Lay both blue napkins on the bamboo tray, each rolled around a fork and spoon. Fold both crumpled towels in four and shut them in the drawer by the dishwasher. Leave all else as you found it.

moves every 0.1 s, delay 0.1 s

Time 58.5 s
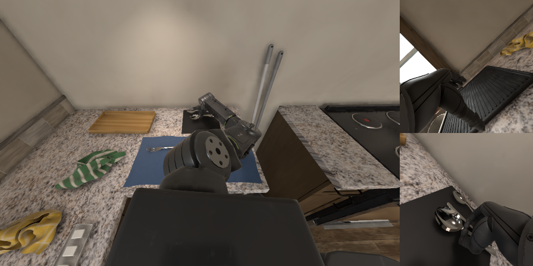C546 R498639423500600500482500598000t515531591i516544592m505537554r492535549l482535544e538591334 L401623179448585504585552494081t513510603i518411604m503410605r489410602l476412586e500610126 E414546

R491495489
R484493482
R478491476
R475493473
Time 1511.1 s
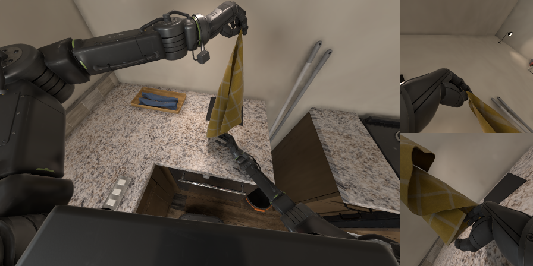C555 R521647347405483527528500596039t512514604i518565606m503565605r490565602l477567591e574620250 L526535360574554539452584475000t511451597i518457604m502456604r490459602l477457592e413538310 E506554

hold
hold
hold
hold
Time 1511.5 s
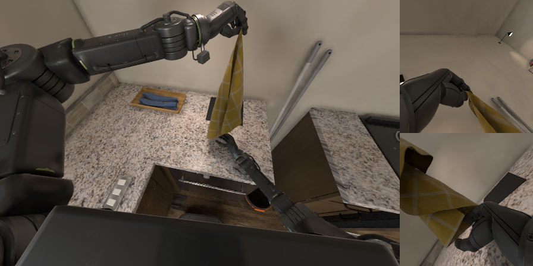C555 R521647347405483528528500596039t512514604i518565606m503565605r490565602l477567591e573620251 L526535360574554539452584475000t511451597i518457604m502456604r490459602l477457592e413538310 E506554

hold
hold
hold
hold
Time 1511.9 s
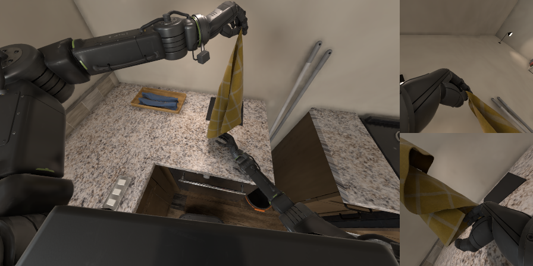C555 R521647347405483528528500596039t512514604i518565606m503565605r490565602l477567591e573620251 L526535360574554539452584475000t511451597i518457604m502456604r490459602l477457592e413538310 E506554

hold
hold
hold
hold
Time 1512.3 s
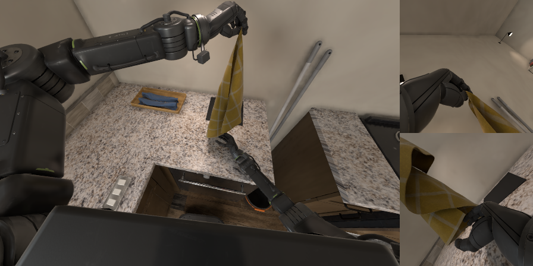C555 R521647347405483528528500596039t512514604i518565606m503565605r490565602l477567591e573620251 L526535360574554539452584475000t511451597i518457604m502456604r490459602l477457592e413538310 E506554

hold
hold
hold
hold
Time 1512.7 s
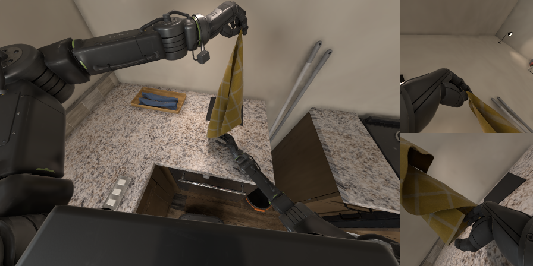C555 R521647347405483528528500596039t512514604i518565606m503565605r490565602l477567591e573620251 L526535360574554539452584475000t511451597i518457604m502456604r490459602l477457592e413538310 E506554

hold
hold
hold
hold
hold
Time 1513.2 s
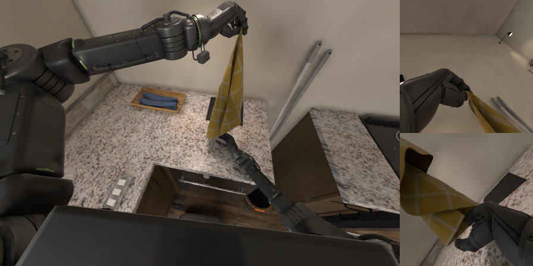C555 R521647347405483528528500596039t512514604i518565606m503565605r490565602l477567591e573620251 L526535360574554539452584475000t511451597i518457604m502456604r490459602l477457592e413538310 E506554

hold
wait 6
R500498499
R500497499
R501494499
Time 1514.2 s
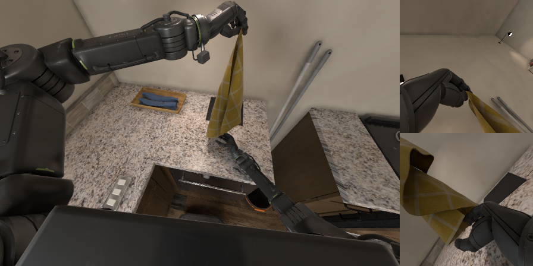C555 R521647347405483528528500596039t512514604i518565606m503565605r490565602l477567591e573620251 L526535360574554539452584475000t511451597i518457604m502456604r490459602l477457592e413538310 E506554

R501493499500499501500
R501492499
R501492498
R501491498500500500500
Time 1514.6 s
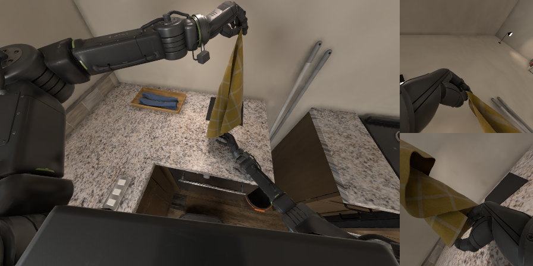C555 R521645347405482527527500596039t512514604i518565606m503565605r490565602l477567591e574620251 L526535360574554539452584475000t511451597i518457604m502456604r490459602l477457592e413538310 E506554

R501492498
R500492499
R500493499
R500494499
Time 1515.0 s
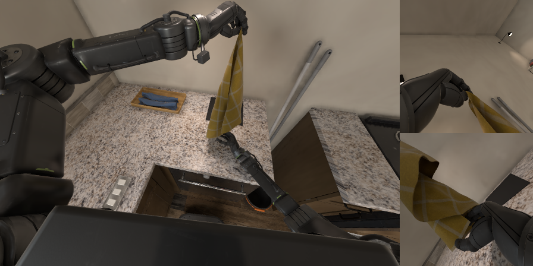C555 R522642347405482527527500596039t512514604i518565606m503565605r490565602l477567591e576620250 L526535360574554539452584475000t511451597i518457604m502456604r490459602l477457592e413538310 E506554

R500495499
hold
hold
hold
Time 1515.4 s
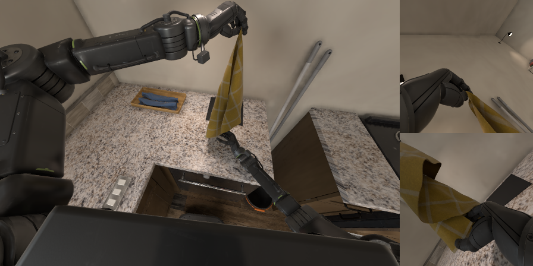C555 R522641347405482527527500596039t512514604i518565606m503565605r490565602l477567591e576620249 L526535360574554539452584475000t511451597i518457604m502456604r490459602l477457592e413538310 E506554

hold
hold
hold
hold
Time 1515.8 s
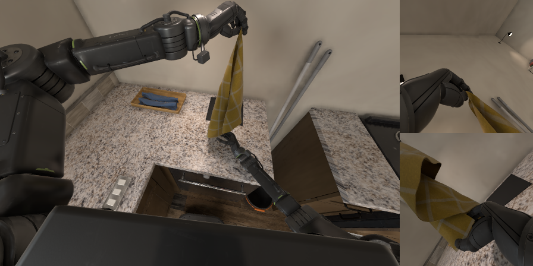C555 R522641347405482527527500596039t512514604i518565606m503565605r490565602l477567591e576620249 L526535360574554539452584475000t511451597i518457604m502456604r490459602l477457592e413538310 E506554

hold
hold
hold
hold
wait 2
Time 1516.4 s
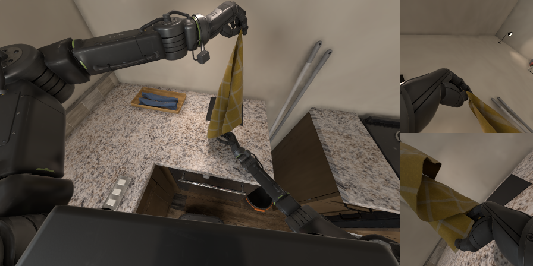C555 R522641347405482527527500596039t512514604i518565606m503565605r490565602l477567591e576620249 L526535360574554539452584475000t511451597i518457604m502456604r490459602l477457592e413538310 E506554

hold
Rt500501500i500499500m500499500l500499500
R501499499r500499500
Rt500503500i500496500m500497500r500497500l500496500
R502498499t501505499i500497499m500498499r500493500l500493500
R502498499t501515497i500492498m500496499
R502498500t500503500i500497500m500496500r500497500l500497500
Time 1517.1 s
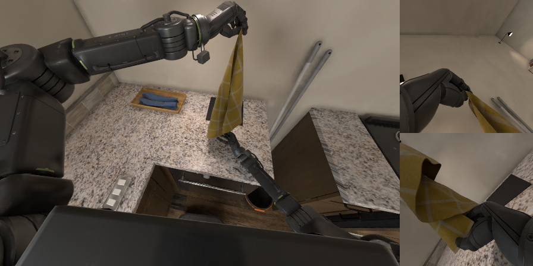C555 R522641347405482527527500596032t513518604i518561605m503563605r490561602l476562591e577619249 L526535360574554539452584475000t511451597i518457604m502456604r490459602l477457592e413538310 E506554

R502498500t500505500i500496500m500498500r500497500l500497500
R502498500t500496502i500501501
Rt500501501i500496500m500495500r500496500l500496500
R502498500t500502500i500496500m500496500r500497500
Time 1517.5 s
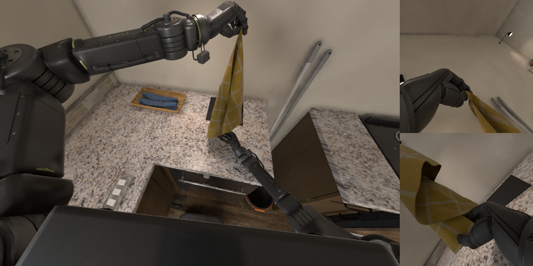C555 R523640348405482527527500596024t513522604i518558605m503560605r490557602l476558592e577619249 L526535360574554539452584475000t511451597i518457604m502456604r490459602l477457592e413538310 E506554

Rt500505500i500495500m500496500r500495500l501495500
R502499500500501499500i500496500m500495500
R502499499t500503500i500496500r500495500l500495500
R502499499500500498500t500504500i500496500m500496500
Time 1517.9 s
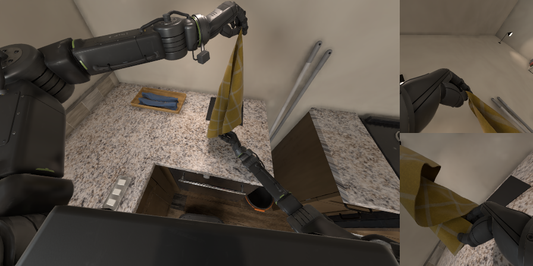C555 R524640348405483527528500596014t513526604i518552605m503554605r490552602l477553592e578619249 L526535360574554539452584475000t511451597i518457604m502456604r490459602l477457592e413538310 E506554

R502498499499500497500t500504500i500495500m500495500r500496500l500496500
Rt500504500r500497500
R501498500499500497500t500504500i500495500m500495500r500495500l500495500
Rt500504500i500495500m500495500r500495500l500495500
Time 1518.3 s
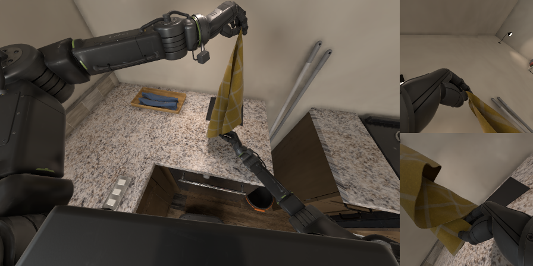C555 R524640348405485528528500596005t513530604i518547605m503548605r490547602l477549592e579618249 L526535360574554539452584475000t511451597i518457604m502456604r490459602l477457592e413538310 E506554

Rt500504500i500495500m500495500r500495500l500495500
R500499499t500505500i500494499m500495500r500495500l500495500
Rt500506500i500494498m500495500r500495500l500495500
Rt500507499i500494498m500494500
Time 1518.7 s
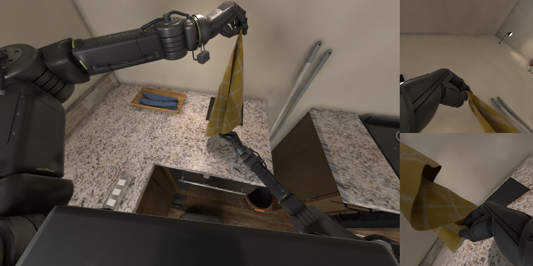C555 R524640348405487528528500596000t513532605i518544606m503543606r489541602l476543592e580618249 L526535360574554539452584475000t511451597i518457604m502456604r490459602l477457592e413538310 E506554

Rt501512496i499492497m501497498
Rt503526488i498485494m501493496
Rt505538478i496479489m501490493
Rt506538477i497477488
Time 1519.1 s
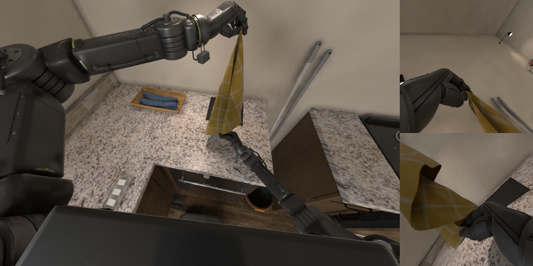C555 R524640348405487528528500596000t512534605i517543606m503542606r490539602l476540592e580618249 L526535360574554539452584475000t511451597i518457604m502456604r490459602l477457592e413538310 E506554

hold
hold
hold
hold
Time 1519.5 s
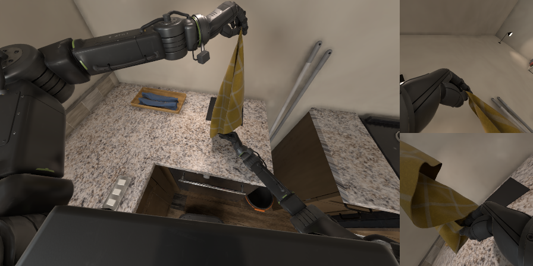C555 R524640348405487528528500596000t513537604i519542606m505541605r490539602l476540592e580618249 L526535360574554539452584475000t511451597i518457604m502456604r490459602l477457592e413538310 E506554

hold
hold
hold
hold
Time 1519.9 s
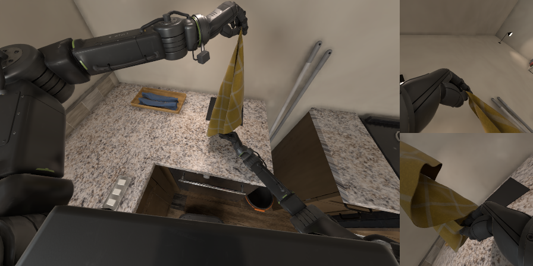C555 R524640348405487528528500596000t513537604i519542606m505540605r490539602l476540592e580618249 L526535360574554539452584475000t511451597i518457604m502456604r490459602l477457592e413538310 E506554

hold
hold
hold
hold
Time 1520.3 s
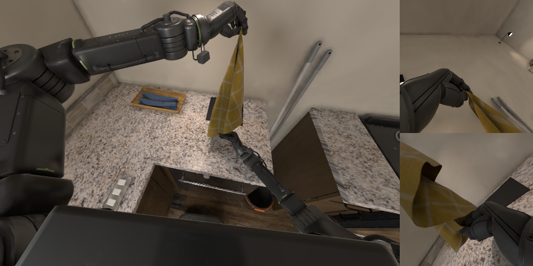C555 R524640348405487528528500596000t513537604i519542606m505540605r490539602l476540592e580618249 L526535360574554539452584475000t511451597i518457604m502456604r490459602l477457592e413538310 E506554

hold
hold
hold
hold
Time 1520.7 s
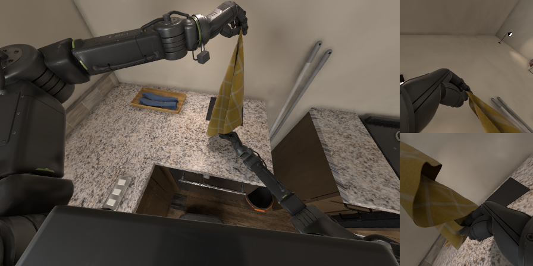C555 R524640348405487528528500596000t513537604i519542606m505540605r490539602l476540592e580618249 L526535360574554539452584475000t511451597i518457604m502456604r490459602l477457592e413538310 E506554

hold
hold
hold
hold
